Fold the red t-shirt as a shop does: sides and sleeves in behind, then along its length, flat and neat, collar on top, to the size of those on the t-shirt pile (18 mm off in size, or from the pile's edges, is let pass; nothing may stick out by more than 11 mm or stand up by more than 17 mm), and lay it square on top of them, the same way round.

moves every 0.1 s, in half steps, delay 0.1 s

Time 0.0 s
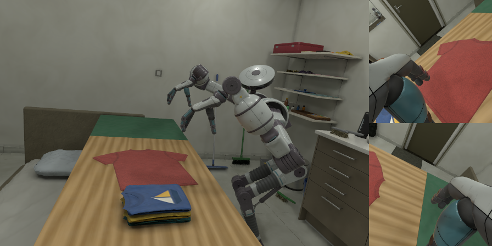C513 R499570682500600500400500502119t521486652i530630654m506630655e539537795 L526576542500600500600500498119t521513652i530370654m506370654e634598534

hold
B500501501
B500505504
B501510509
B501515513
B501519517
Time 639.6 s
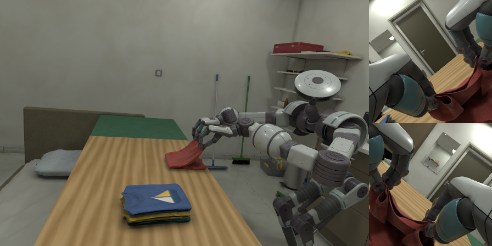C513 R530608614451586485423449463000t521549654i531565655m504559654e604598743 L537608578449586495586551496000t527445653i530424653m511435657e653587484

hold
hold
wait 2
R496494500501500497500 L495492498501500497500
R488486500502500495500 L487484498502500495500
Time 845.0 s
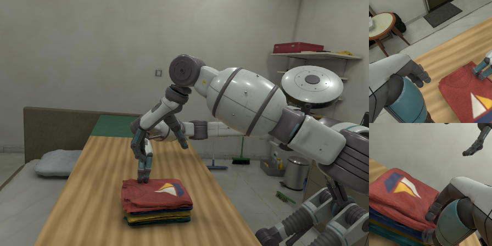C513 R473620488506594466516466407018t521540653i529578654m506579654e531597617 L491568435528593523594468512110t521507654i530377655m506377654e602546388

R499492503
hold
hold
hold
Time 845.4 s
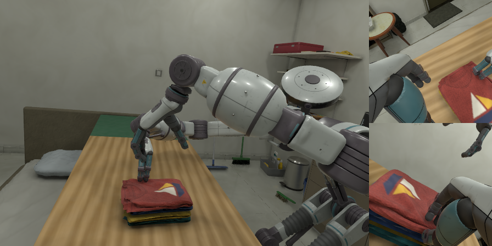C513 R473619489506594466516466407018t521539653i529578654m506579655e531596617 L491568435528593523594468512110t521507654i530377655m506377654e602546388

R498496501t500496501i500504501m500504501
R499492503t500479503i501521503m500520502
R500488504t500463502i500538501m500537501
R498486505t500463499i500537498m500530500
R498482505t500474497i500523497m500522498
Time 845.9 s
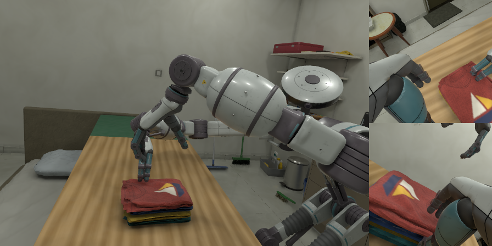C513 R473617489506594466516466407076t521511656i530608657m506607657e531595617 L491568435528593523594468512110t521507654i530377655m506377654e602546388

R498480505t500487498m500511498
R500480504502504499500m500507499
R499480503504508495500
R499480503506514494500
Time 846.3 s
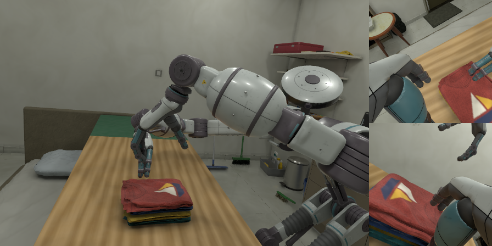C513 R472613490505594467514467407110t521493653i530623654m506623655e530594618 L491568435528593523594468512110t521507654i530377655m506377654e602546388

R500478504506516494500
R500476504508518493500
R500470504507518492500e499464514
R500470504508520491500
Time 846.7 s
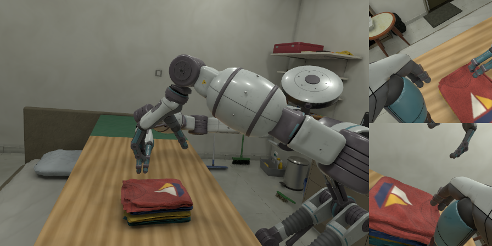C513 R472609491507596471501471404110t521492653i530623654m506623655e530589620 L491568435529593523594468512110t521507654i530377655m506377654e602546388

R500468504508522491500
R502466503510524490500
R500464504510526490500
R498462505512528489500
